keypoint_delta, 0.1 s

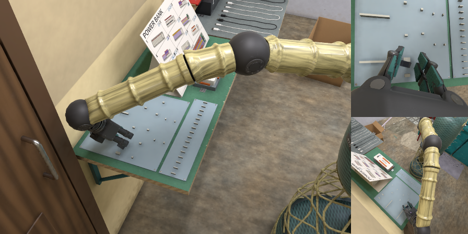R -212 872 711, 31 87 38, 79 -1 -61, 38. Camera 926, -2 74 67, 100 3 0

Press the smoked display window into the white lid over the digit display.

R501501500499500500499501500
